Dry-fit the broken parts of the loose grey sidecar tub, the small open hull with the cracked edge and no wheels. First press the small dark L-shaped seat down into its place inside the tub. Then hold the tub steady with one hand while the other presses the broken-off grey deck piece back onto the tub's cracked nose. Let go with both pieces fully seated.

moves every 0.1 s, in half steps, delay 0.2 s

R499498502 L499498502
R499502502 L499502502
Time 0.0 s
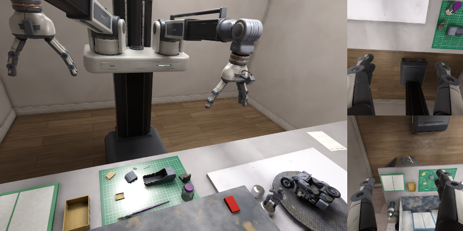C532 R414551379500600500594500535126t500425646i512574647m488574647e414498403 L556574402500600500406500465126t500575645i512426647m488426647e546517425

R499512502e500514500 L499512502e500514500
R499524502e500528500 L499524502e500528500
R499536502e500540500 L499536502e500540500
R501546502e499548502 L499546502e500548500
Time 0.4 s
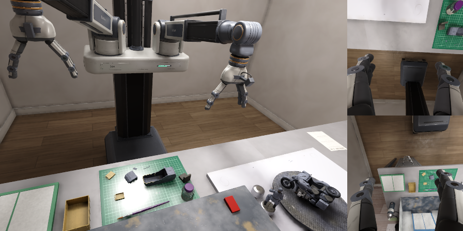C532 R414555379500600500594500535126t500425646i512574647m488574647e414501403 L556577402500600500406500465126t500575645i512426647m488426647e546521425

R501554504e499556502 L499556502e500556500
R499550502e499550502 L499550502e500550500
R499540502e500542500 L499540502e500542500
R499532502e500536500 L499532502e500536500
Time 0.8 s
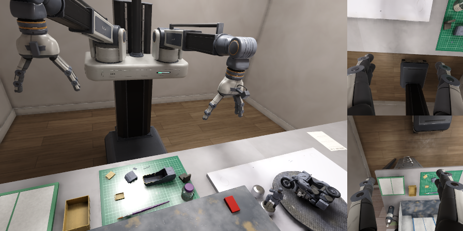C532 R414566379500600501594500535126t500425646i512574647m488574647e414512403 L556589402500600500406500465126t500575645i512426647m488426647e546532425

R499536502e500540500 L501536502e500538500
R499540502e500542500 L501538502e500542500
R499540502e499542502 L499540502e500542500
R499540502e500542500 L499540502e500542500
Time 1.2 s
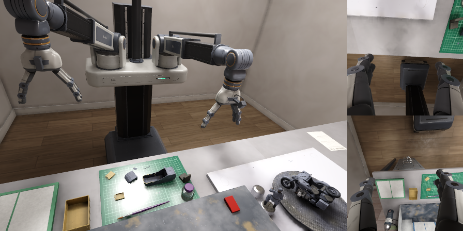C532 R414575379500600500594500535126t500425646i512574647m488574647e414521403 L556598402500600500406500465126t500575645i512426647m488426647e546541425

R499534502e500536500 L499534502e500536500
R499528502e500532500 L499528502e500532500
R499522502e500528500 L499522502e500528500
R499510502 L499510502
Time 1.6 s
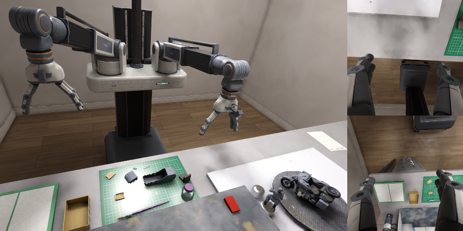C532 R414583379500600500594500535126t500425646i512574647m488574647e414529403 L556606402500600500406500465126t500575645i512426647m488426647e546549425

hold
hold
hold
hold
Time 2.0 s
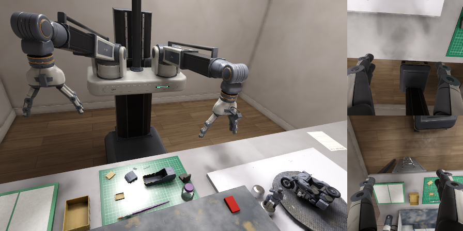C532 R414584379500600500594500535126t500425646i512574647m488574647e414531403 L556607402500600500406500465126t500575645i512426647m488426647e546550425

R516502500498506499500t500501500i500499500m500499500 L500498500497506503500t500498500i500502500m500502500
R534504497496512499500t500510500i500490500m500490500 L501498498496512507500t500490500i500510500m500510500
R554508494496518499500t500512500i500488500m500488500 L502498494495518509500t500488500i500512500m500512500
R567510490495524496500t500511499i500489499m500489499 L502498492492524512500t500489500i500511500m500511500
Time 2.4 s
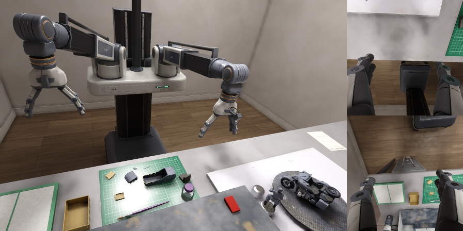C532 R417585379500600499595500531125t500428646i512570647m488570647e417532404 L556607402498600499405497469124t500571646i512430647m488430647e548551426

R582512487495528496500t500508499i500490499m500490499 L503498490489532516500t500492500i500511500m500511500
R591514488495532496500t500506500i500489500m500489500 L503498488486538519500t500494500i500511500m500511500
R595518487493534494500t500505500i500488500m500488500 L504500487484540520500t500495500i500511500m500511500
R595518487493534494500t500506500i500488500m500488500 L504500487480540519500t500494500i500511500m500511500
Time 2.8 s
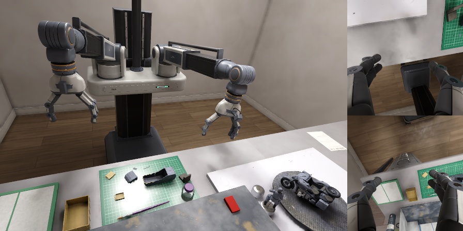C532 R434588376501600496599499511097t500441645i512555646m488555646e430534403 L556607399485599494401485493096t500559646i512445647m488445647e554551426

R595516487493534494500t500507500i500488500m500488500 L502498486478540519500t500493500i500511500m500511500
R594516484493534494500t500508500i500488500m500488500 L502498486478540519500t500492500i500511500m500511500
R594518484494534492500t500509500i500488500m500488500 L502500486477540516500t500491500i500512500m500512500
R593520486494534492500t500509500i500488500m500488500 L504502487473538515500t500491500i500505500m500505500
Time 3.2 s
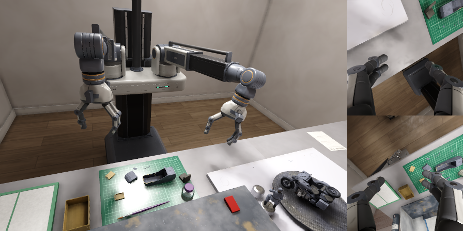C532 R453592373503600491599496488077t500448646i512542647m488542647e442537402 L556608396470595487406473521078t500552646i512457647m488457647e561553426

R592520488494532492500t500509500i500488500m500488500 L504502487471538515500t500491500i500505500m500505500
R593520486494532492500t500509500i500488500m500488500 L502502486471538515500t500491500
R591520486494534490500t500512500i500488500m500488500 L502502486469536514500t500499499i500503499m500503499
R591522486494534490500t500512500i500495500m500495500 L502502486467534514500t500489498i500511498m500511498
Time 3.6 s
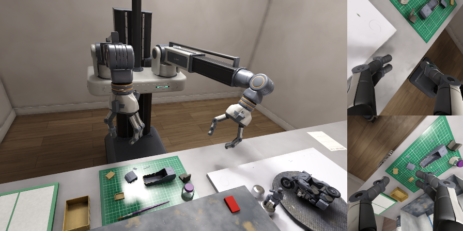C532 R476598368505599485592489461049t500460646i512526647m488526647e463542400 L556609392453586480423471557057t500540646i512465647m488465647e572559426

R591524486494532490500t500512500i500495500m500495500 L501504488465532513500t500497500i500502500m500502500
R593524486494532490500t500512500 L501506488465532513500t500487498i500507499m500507499
R591526488495534488500t500503499i500496499m500496499 L501508488466530511500t500500501i500495501m500495501
R591528488495534488500t500511496i500490497m500490497 L503508490466526509500
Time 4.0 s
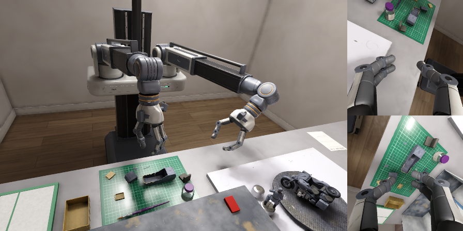C532 R494603365507598480580483443029t500473646i512519647m488519647e475546399 L556610389440575474440479577046t500534645i512471646m488471646e578564426

R589532487497530489500t500502500i500499500m500499500 L502508494471520508500
R585534486496528491500t500510497i500494498m500494498 L501508498478516506500t500502500i500498500m500498500
R574536487498518493500t500499502i500505502m500505502 L498506499482512503500
R558536491 L500502500489508503500
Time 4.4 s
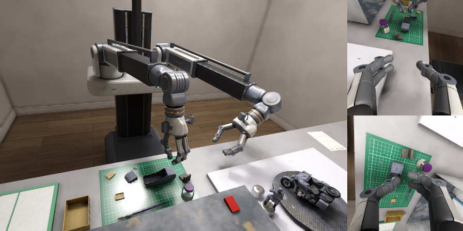C532 R516611361509596475561475424014t500482644i512514645m488514645e496554397 L557612387429563470458496591049t500533646i512467647m488467647e585573426

R535530495t500497502i500505501m500505501 L499498502493504502500
R517522498i500502500m500502500
R506510500
R500504500
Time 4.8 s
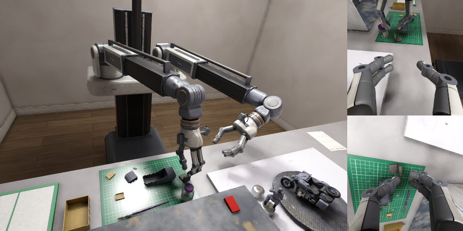C532 R525618360509596475558474423019t500481645i512518646m488518646e504560395 L557612387427560469462501592050t500534646i512467647m488467647e586575426

R498500501
hold
hold
hold
hold
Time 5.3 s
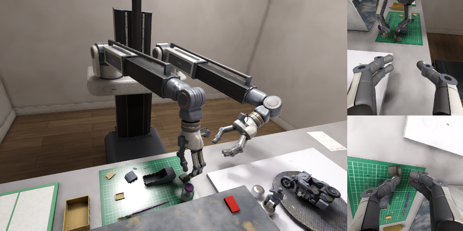C532 R525619360510596475558474423020t500481645i512518646m488518646e504561395 L557612387427560469461501592050t500534646i512467647m488467647e586575426

hold
R499496502
R498494501 L498496501
hold
R498496501 L498496501
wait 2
R499506504500502500500
R498514506
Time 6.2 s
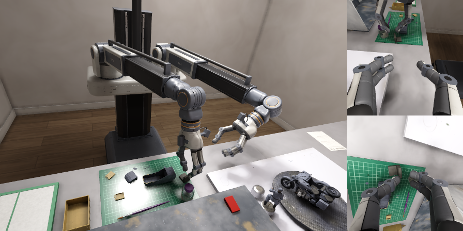C532 R525619360510596475558474423020t500481645i512518646m488518646e504561395 L556612387427560469461501592050t500534646i512467647m488467647e586575426

R498520508502504501500
R498520508
R499518504500502500500
R498516501
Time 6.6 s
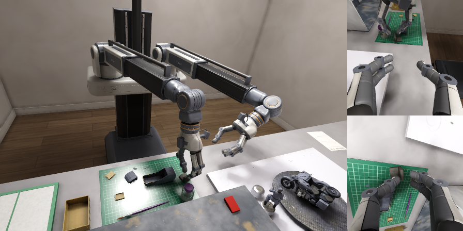C532 R525622361509597475557475422020t500481645i512518646m488518646e504564396 L556612387427560469461501592050t500534646i512467647m488467647e586575426

R498510501
R498506501
hold
Rt500505500i500495500m500495500
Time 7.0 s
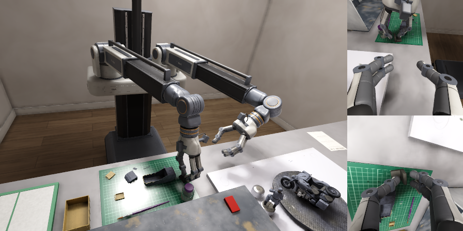C532 R525626361509596475556475421020t500481645i512518646m488518646e504567396 L556612387427560469461501592050t500534646i512467647m488467647e586575426

hold
Rt500505500i500495500m500495500
Rt500505500i500495500m500495500
Rt500505500i500495500m500495500
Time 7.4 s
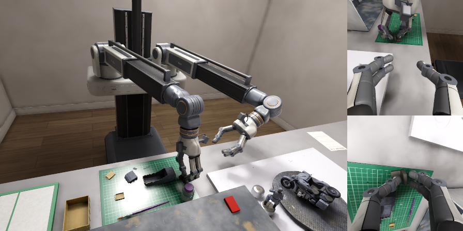C532 R525626361509596475556475421013t500484645i512515647m488515647e504567396 L556612387427560469461501592050t500534646i512467647m488467647e586575426

Rt500505500i500495500m500495500
Rt500503499i500498499m500498499
Rt500507496i500495497m500495497
Rt500512494i500491496m500491496
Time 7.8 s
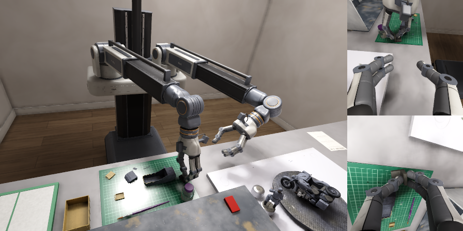C532 R525626361509596475556475421005t500488646i512511647m488511647e504567396 L556612387427560469461501592050t500534646i512467647m488467647e586575426

Rt500512494i500490496m500490496
Rt500512494
hold
hold
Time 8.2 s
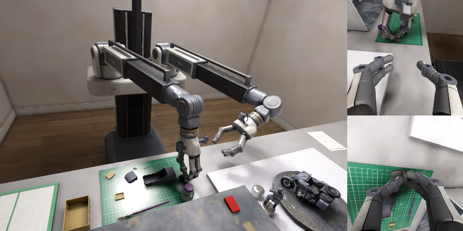C532 R525626361509596475556475421003t500490645i512510646m488510646e504567396 L556612387427560469461501592050t500534646i512467647m488467647e586575426

R499478502t500512495
R498460501500498500500
R489446501502488499500
R480444499505476497500
R471456498506456493500
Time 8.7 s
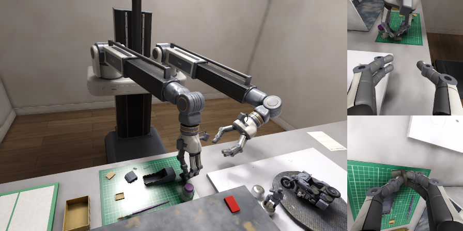C532 R525621361509597476558475422003t500489645i512510646m488510646e503561396 L556612387427560469461501592050t500534646i512467647m488467647e586575426

R465470499507440489500
R459480499506432487500
R457486498502432486500
R457490498500432484500
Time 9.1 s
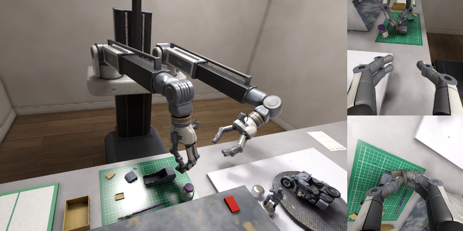C532 R519613361522597486580474446003t500489645i512510646m488510646e489556390 L556612387427560469461501592050t500534646i512467647m488467647e586575426

R457494497498432479500
R457498497494434476500
R457504498492436475500
R463508500490442476500
